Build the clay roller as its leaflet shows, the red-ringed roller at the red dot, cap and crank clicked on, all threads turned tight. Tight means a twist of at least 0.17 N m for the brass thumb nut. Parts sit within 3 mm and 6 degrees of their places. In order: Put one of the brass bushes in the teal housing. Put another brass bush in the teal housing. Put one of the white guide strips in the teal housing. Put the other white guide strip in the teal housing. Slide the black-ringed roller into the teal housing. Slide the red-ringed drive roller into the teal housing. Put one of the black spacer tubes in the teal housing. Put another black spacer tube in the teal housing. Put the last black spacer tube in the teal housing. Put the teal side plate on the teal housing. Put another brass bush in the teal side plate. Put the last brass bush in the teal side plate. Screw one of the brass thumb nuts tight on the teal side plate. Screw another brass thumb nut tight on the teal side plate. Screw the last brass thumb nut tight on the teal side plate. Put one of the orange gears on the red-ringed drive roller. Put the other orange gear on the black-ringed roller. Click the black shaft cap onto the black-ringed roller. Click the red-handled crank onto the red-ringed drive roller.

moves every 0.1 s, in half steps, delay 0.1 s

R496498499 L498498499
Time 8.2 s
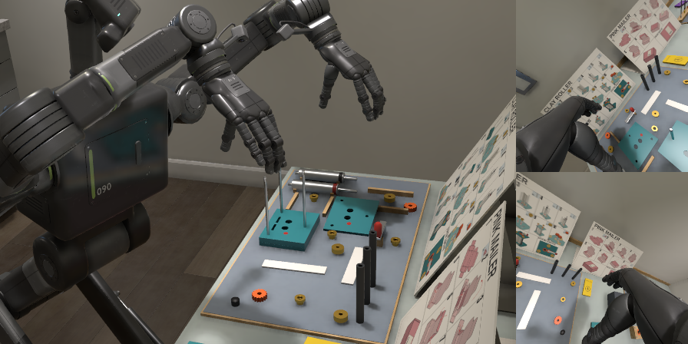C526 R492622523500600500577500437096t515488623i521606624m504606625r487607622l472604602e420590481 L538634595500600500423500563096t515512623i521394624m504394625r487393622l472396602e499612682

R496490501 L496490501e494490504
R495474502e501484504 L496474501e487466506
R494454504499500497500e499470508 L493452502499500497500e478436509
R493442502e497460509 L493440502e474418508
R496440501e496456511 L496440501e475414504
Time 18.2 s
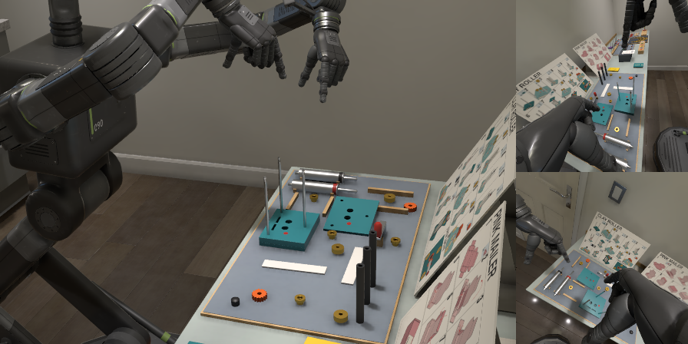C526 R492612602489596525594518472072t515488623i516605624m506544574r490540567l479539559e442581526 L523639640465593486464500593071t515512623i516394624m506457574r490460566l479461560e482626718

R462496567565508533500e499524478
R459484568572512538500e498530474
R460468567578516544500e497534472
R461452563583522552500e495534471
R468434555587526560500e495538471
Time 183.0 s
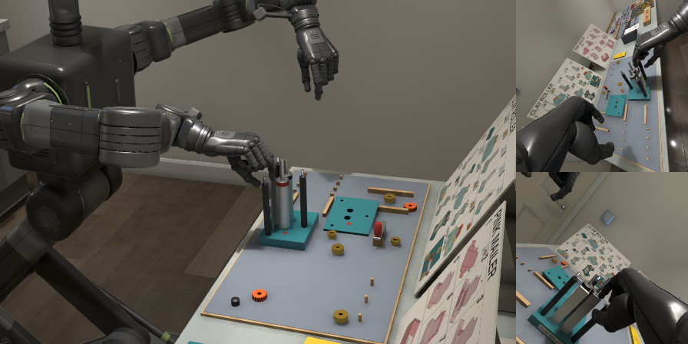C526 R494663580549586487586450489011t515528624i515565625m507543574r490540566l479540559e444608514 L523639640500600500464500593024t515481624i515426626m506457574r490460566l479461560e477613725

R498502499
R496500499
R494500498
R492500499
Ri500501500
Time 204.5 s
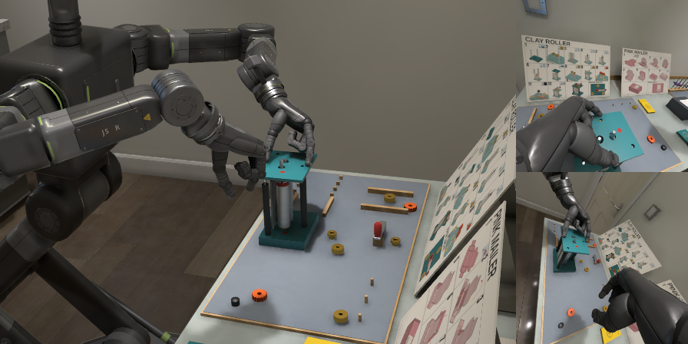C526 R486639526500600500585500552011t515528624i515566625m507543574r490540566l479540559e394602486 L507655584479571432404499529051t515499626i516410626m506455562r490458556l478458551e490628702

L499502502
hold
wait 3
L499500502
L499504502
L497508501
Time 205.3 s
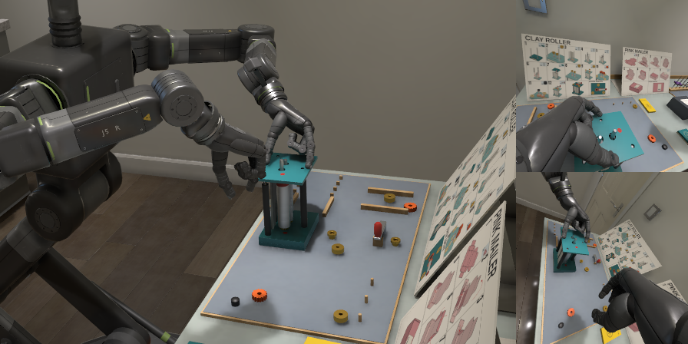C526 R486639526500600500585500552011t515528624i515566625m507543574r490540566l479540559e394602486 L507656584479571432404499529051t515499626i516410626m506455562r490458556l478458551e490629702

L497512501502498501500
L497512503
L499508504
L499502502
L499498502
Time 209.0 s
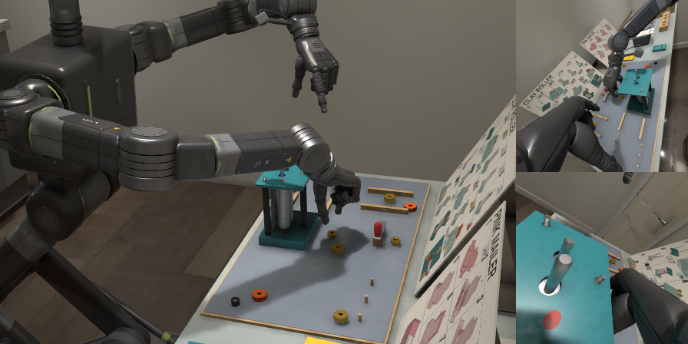C526 R529685577500600500562500578018t515524624i515569625m507543574r490540566l479540559e449620519 L521642633491599495453500588072t515512623i515394624m506457574r490460566l479461560e479613722

L508486539507520486500
L503492522505512491500
hold
hold
hold
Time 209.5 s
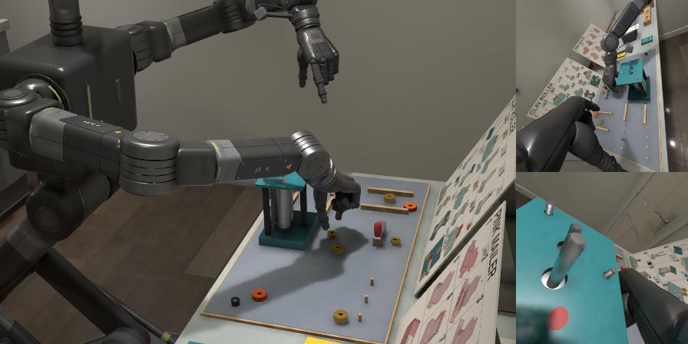C526 R529687576500600500563500578018t515524624i515569625m507543574r490540566l479540559e449623520 L524640640499600500464500593072t515512623i515394624m506457574r490460566l479461560e476613725

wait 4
R497498497 L495496496
hold
R497498497
hold
hold
R496510499
R496522499500498500500
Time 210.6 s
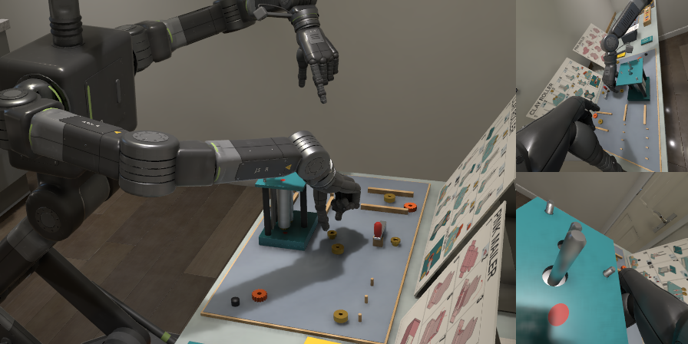C526 R529687576500600500563500578018t515524624i515569625m507543574r490540566l479540559e448623520 L523639640499600500463500593072t515512623i515394624m506457574r490460566l479461560e477613725

R496534499
R498530499t500503500i500498500e506512508
R498522499t500505500i500495500e504506508 Le500494500
R496510499498500499500t500505500e504502506
R496502499t500504500i500495500
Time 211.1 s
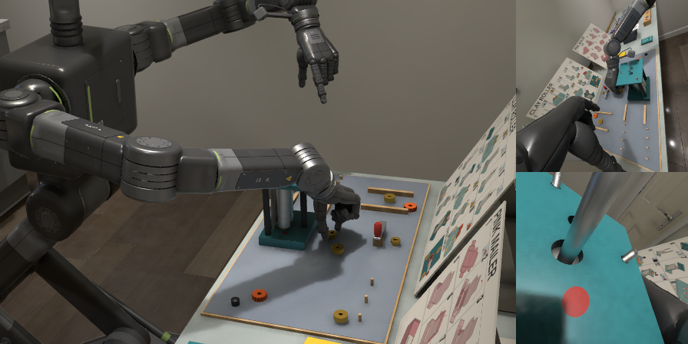C526 R528694576500600500562500579015t515526624i515568625m507543574r490540566l479540559e449626521 L523640640499600500463500593072t515512623i515394624m506457574r490460566l479461560e477613725

Rt500504500i500495500
Rt500504500i500495500
Rt500504500i501495500 L499498497
Rt500503499i501496499
R498498499t500507498i501492497m500500498r500501498l500500499
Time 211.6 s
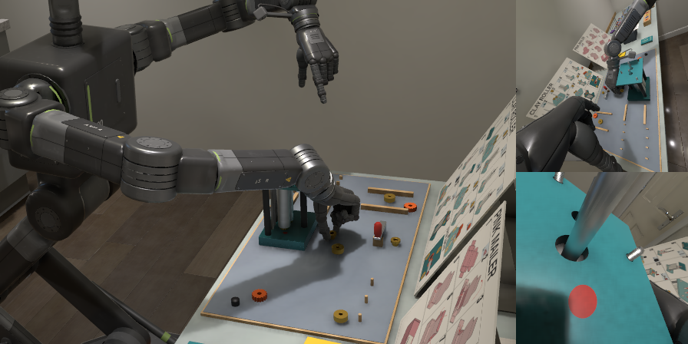C526 R528694576500600499562500579007t515530625i515562626m507543574r490540566l479540559e449626521 L523639640499600500463500593072t515512623i515394624m506457574r490460566l479461560e476613725

Rt501512496i502488495m500500497r500500497l500500497
Rm500500497
Rt501514496i502488496m500500497r500500497
R498492499t501513496m500500497r500500497l501501498
R498484499m500500497l501501498
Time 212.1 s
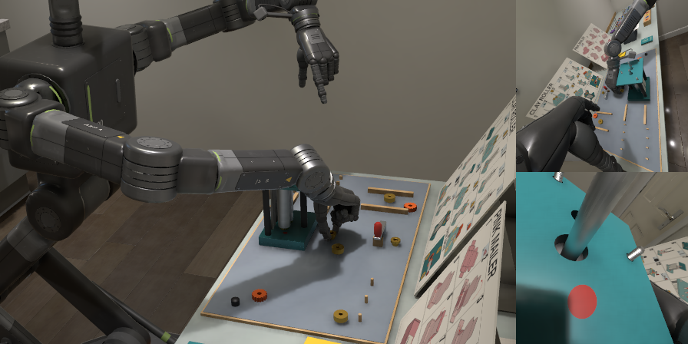C526 R528694576500600499562500579006t515531624i516561625m507544571r490540563l479540556e449626521 L523639640499600500463500593072t515512623i515394624m506457574r490460566l479461560e477613725

R498462499m500500497r500500497l500501498
R496436499
R496406499m500500497r500501497l500500498
R496388501500502500500e494436492
R490380503500504500500m500500497l500501498e491430490
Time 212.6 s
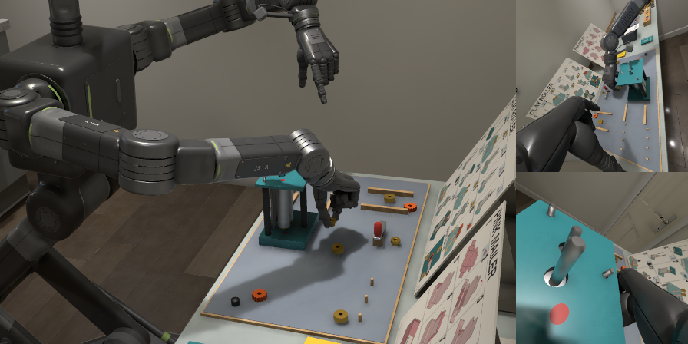C526 R528684576500600499562500579006t515532624i516561625m507544566r491540559l479541554e448621519 L523639640499600500463500593072t515512623i515394624m506457574r490460566l479461560e477613725

R483378507500506500500m500501498r499501499e488426492
R468384512502512501500e479424486
R453390520502518501500
R435408528500526500500m500501499r500501499l500500499
R421424538500532500500
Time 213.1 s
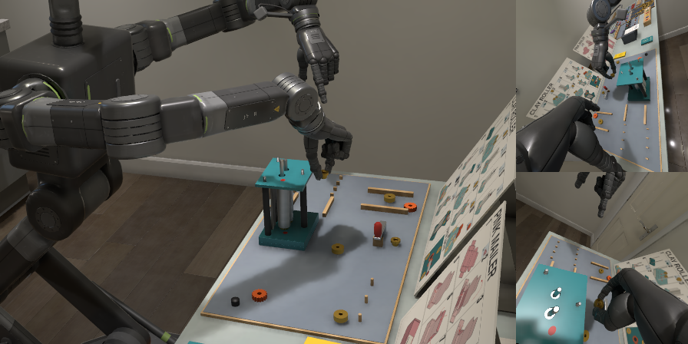C526 R523657578500600500568500574006t515532624i516561625m507545563r490541557l478542552e444603516 L523639640499600500463500593072t515512623i515394624m506457574r490460566l479461560e476613725

R419452540499534502500e459412496
R427486534501530503500
R448512522501522503500
R471522511502512501500
R489516502
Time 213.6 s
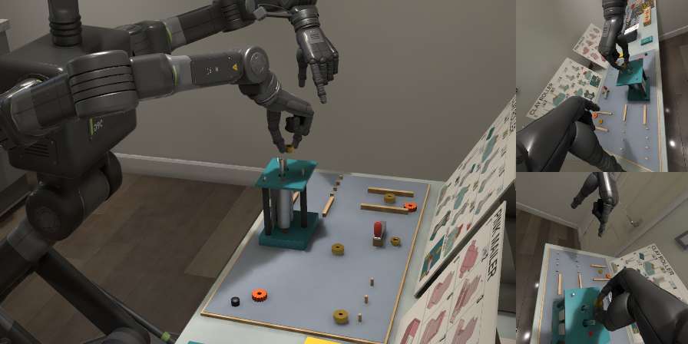C526 R507648586500600499583500556007t515532624i516561625m507546563r490542556l478542551e436586514 L523639640499600500463500593072t515512623i515394624m506457574r490460566l479461560e477613725

R496508499500502500500
hold
hold
hold
hold
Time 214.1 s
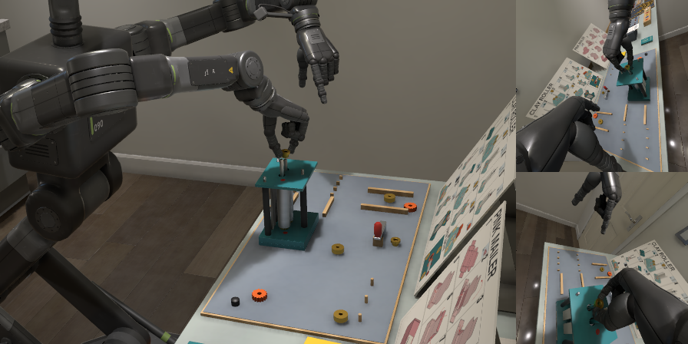C526 R506651586500600500584500554007t515532624i516561625m507546563r490542556l478542551e436585514 L523639640499600500463500593072t515512623i515394624m506457574r490460566l479461560e477613725

R498498499
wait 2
R496500499
R497504497499500497500
R497506497
R497508497t502512497r500501500
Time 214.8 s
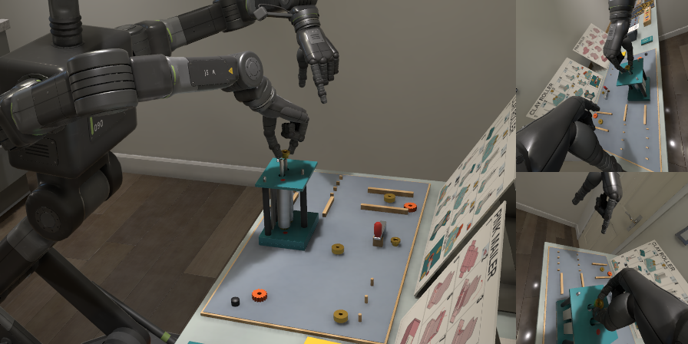C526 R506651586500600499584500554007t515532624i516561625m507546563r490542556l478542551e436586514 L523639640499600500463500593072t515512623i515394624m506457574r490460566l479461560e477613725

R496506499
R496506499
hold
hold
hold
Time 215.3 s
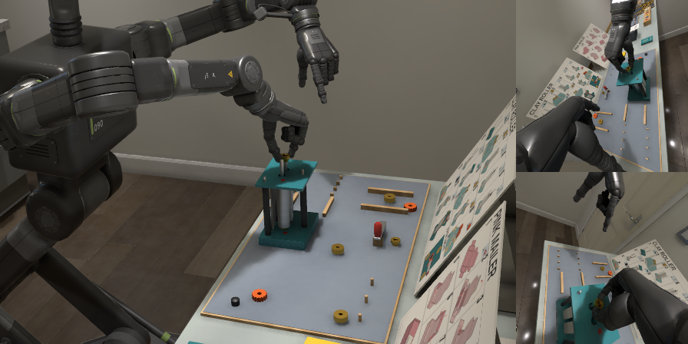C526 R506653586501600499584500554007t516532624i516561625m507546563r490543556l478542551e436586514 L523639640499600500463500593072t515512623i515394624m506457574r490460566l479461560e477613725

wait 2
R498506499
R498516499
R496524499501500498500
R496524499
R496516499
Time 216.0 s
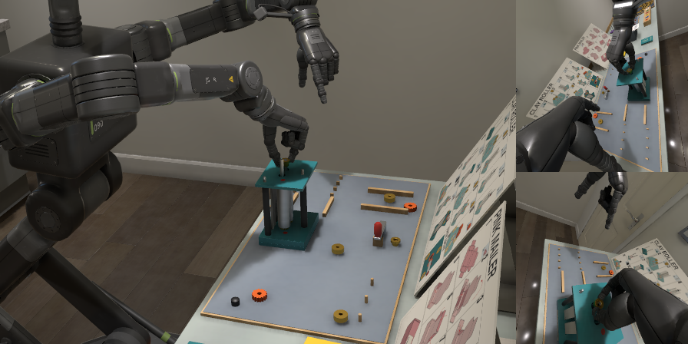C526 R506656586501600499584499554007t516532624i516561625m507546563r490543556l478542551e437587514 L523639640499600500463500593072t515512623i515394624m506457574r490460566l479461560e477613725

R498510499e503500503
Re502496505
hold
hold
Rt501509497i501491497
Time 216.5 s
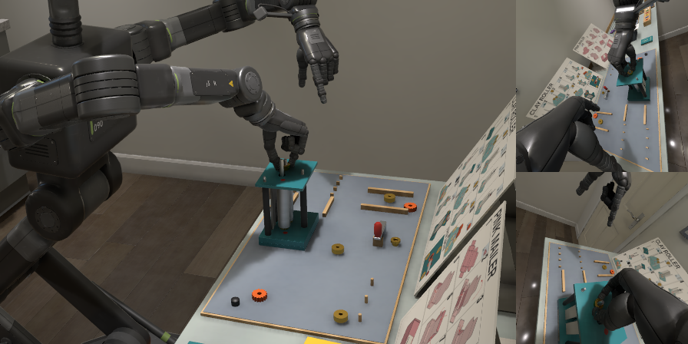C526 R506658586501600499584499554007t516532624i516561625m507546563r490543556l478542551e437588515 L523639640499600500463500593072t515512623i515394624m506457574r490460566l479461560e477613725

R497498497t500503499i500497499
Rt500499500i500501500
Rt500499500i500501500
R498498499t500498500i500502500
Rt500497500i500502500
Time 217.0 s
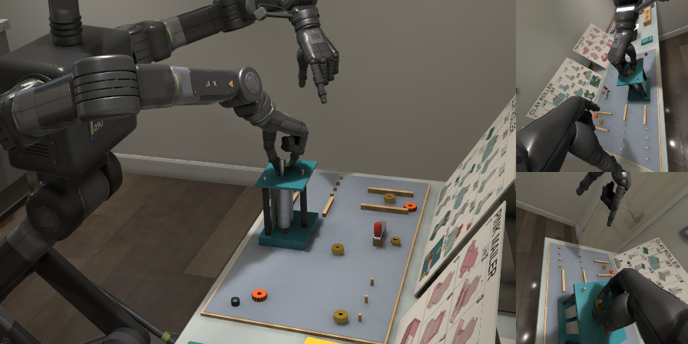C526 R506658586501600499584499554009t516530624i515563625m507546563r490543556l478542551e437588514 L523639640499600500463500593072t515512623i515394624m506457574r490460566l479461560e477613725

Rt500496500i500503500
Ri500502500
Rt500497500
R496494499 L499500491501502498500t500495502i500505502
R496486499 L505508480501504496500t500489502i500511502
R497468497m500499502r500499501l500499501 L514520458503510492500t500489501i500513501
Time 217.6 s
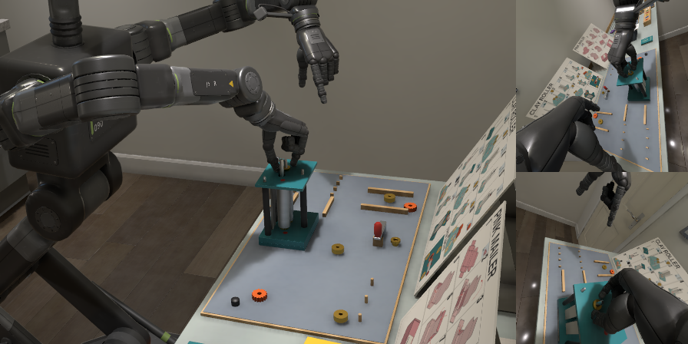C526 R506658586501600499584499554015t516526624i515566625m507546563r490543556l478542551e437588514 L524639639499600500464500593071t515512623i515395624m506457574r490460566l479461560e477613725

R496446492t500501500i500501500m500499505r500500503 L527536435502516488500t500488500i500513500
R491432476m499499506r500499504l501498505 L536546413503522484500t500490500i500511500
R481436451m499500506r500499503l501499504 L540554402502524482500t499489500i499512500
R472450427m499501504r500497504e442494453 L542554398502524482500t500487500i500512500e545516418
R464468407t499500500m500500502r500498504l501499503e433504443 L542556398500524481500t500489500i500511500e542518415
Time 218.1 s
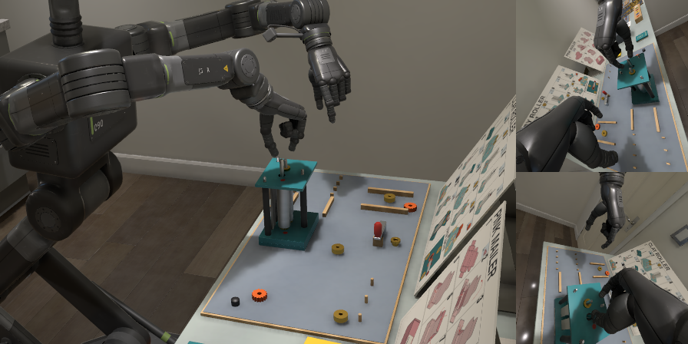C526 R505649584502600499584499554014t516526624i515567625m506544568r490542559l478540554e432585511 L530647627507600501474500597045t516495625i515414626m506457574r490460566l479461560e486615713

R459480397m500500502e425514440 L542554398501526479500t500490500i500511500e537520411
R459488393501502503500m500500502r500500502l500499503 L543556401499526478500t500491500i500505500
R460490395m500500502r500500502 L542554402498524480500t500499500
R460488395m500500502 L544556403498524482500t500497499i500507499m500500499r500500499l500500499
R460488395r500500502l500501501e426532457 L542554402498524482500t500499500i500502500m499500500r500501500l500501500
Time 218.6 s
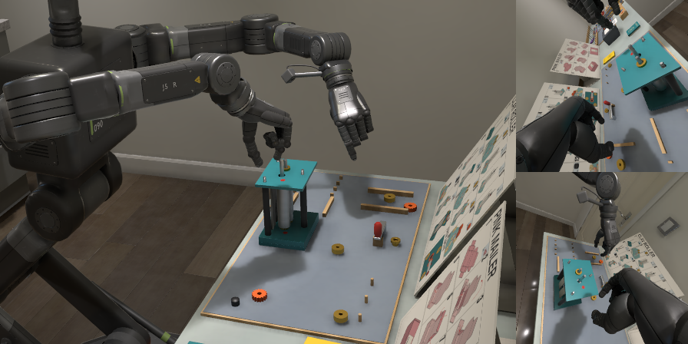C526 R497642559501600500585499553014t515526624i515567625m506544572r490540564l479538559e415589497 L542662601524597499497502600022t515479625i515428626m506457574r490460566l479461560e494621692

R460488395499500502500e428528464 L544554403496526480500t500497499i500503499m499500500r500500499
R461488398m500499501e431524472 L544554403495524479500t500490498i501507498m500500498r500500498l500500499
R463490400499502502500 L545558406494524481500t499500500i500499500m501500500r500499500l500499500
R468490415 L540562414495522483500t500495500i500504500m500500499r500500499l500500499
R477492439 L533564429494518485500t500503501i499495501m500500501r500500501l500500501
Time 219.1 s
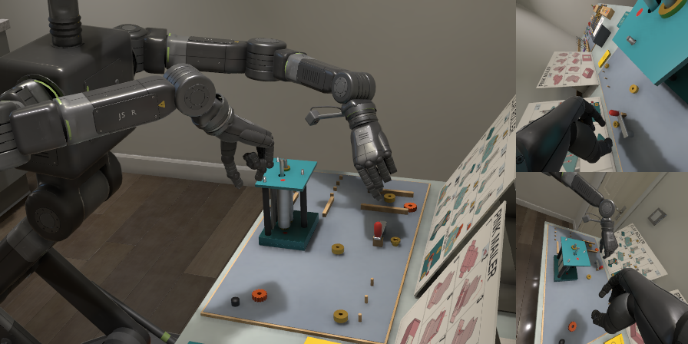C526 R488640534500600500585500553014t515526624i515567625m506543574r490540566l478539560e398596488 L554675577536593491517503598012t515473623i516435624m506457573r490460565l479461559e496630666

R486494468 L523556453495512490500m500500501
R493496489 L512540479
L504522495499502497500t500501500
hold
hold
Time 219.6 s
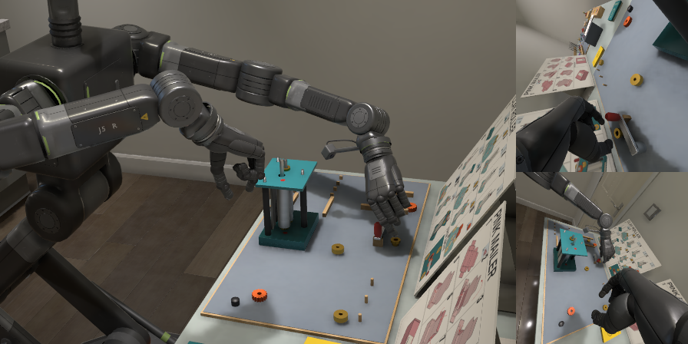C526 R485639525500600500585500552014t515526624i515567625m506543574r490540566l478539560e392599486 L559687566541590485526504596017t515476624i515431625m507457574r490460566l478461560e492636648

hold
hold
hold
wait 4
R500496506 L500496506
hold
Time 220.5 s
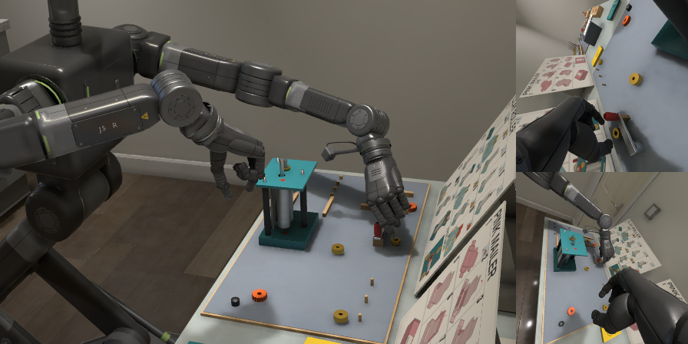C526 R485639525500600500585500552014t515526624i515567625m506543574r490540566l478539560e393599486 L559687566541590485527503596017t515476624i515430625m507457574r490460566l478461560e492636648

L500496506
hold
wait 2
L499506504
R499498504 L499514504
L497522503
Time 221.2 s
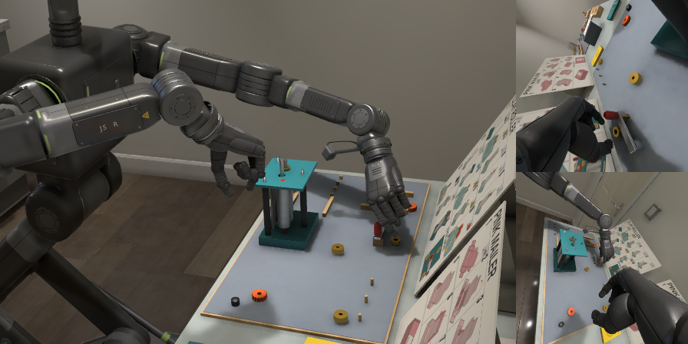C526 R485639526500600500585500552014t515526624i515567625m506543574r490540566l478539560e393598486 L560688567542590485527503596017t515476624i515430625m507457574r490460566l478461560e492636648

L497522501
L499522504
L499520504t500498500i500502500
L499514504t500496500i500504500
L497508501t500496500
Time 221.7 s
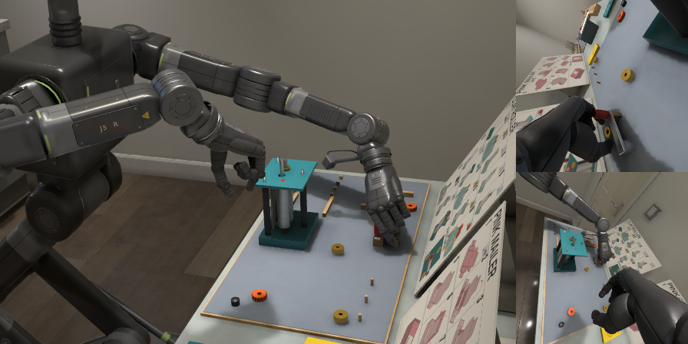C526 R485639526500600500585500552014t515526624i515567625m506543574r490540566l478539560e393598486 L560693567541590485527503596017t515476624i515431625m507457574r490460566l478461560e491639646

Lt500496500i500504500
Lt500497500i500504500
Lt500497500i500504500
Lt500497500i500504500
Lt500496500i501504500
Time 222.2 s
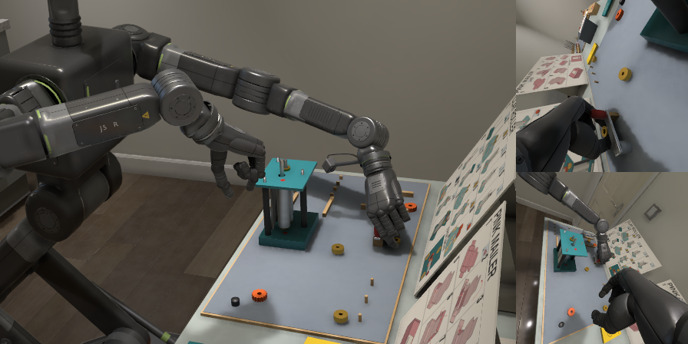C526 R485639526500600500585500552014t515526624i515567625m506543574r490540566l478539560e393598486 L560695567541590485527504596008t515470624i515436625m507457574r490460566l478461560e491640646

Lt500498499i500503499
Lt500494498i501507498m500500498r500500498l501500498
Lt501489496i502511496m500500497r500500497
Lt501488496i502511496m500500497l501500497
L499492504t501488497i502512497m500500497r500500497l501500497
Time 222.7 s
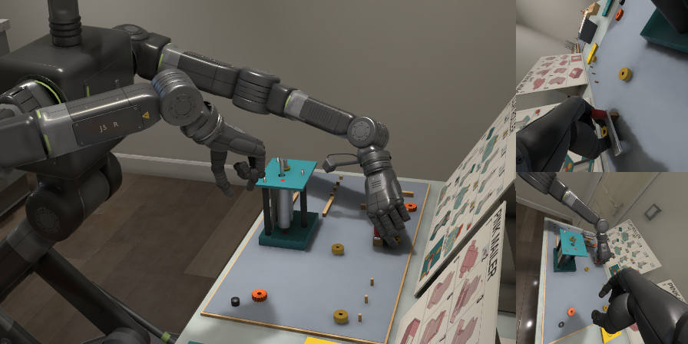C526 R485639526500600500585500552014t515526624i515567625m506543574r490540566l478539560e393598486 L560695567541590485527503596006t515469624i515438625m507457573r490460565l479461559e491640646

L499486504i501511497m500500497r500500497
L497466503m500500497l501500498
L492440504m500500497r500500497l500500498e516472527
L483416505500496500500e523460550
L466406512500490500500m500500497r500499497l500500498e526454572
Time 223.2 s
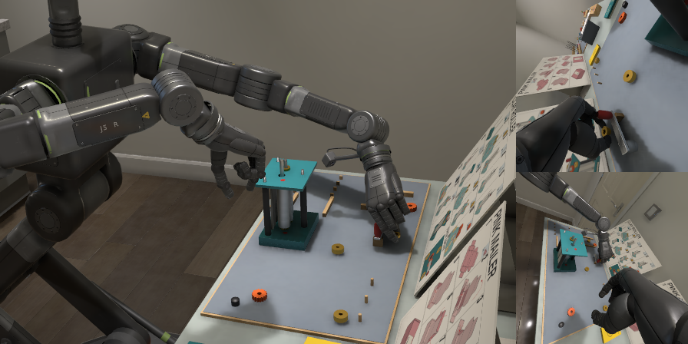C526 R485639526500600500585500552014t515526624i515567625m506543574r490540566l478539560e393598486 L560691567541590485527503596006t515468624i515439625m507456569r490460561l479461555e492637648

L442410514500484500500e524454584
L423420520500478500500m500500497r500499498l500499498e520446589
L408430521498476499500e514442581
L402434521497472501500
L400434520499472502500m500499499r499499499l500499499
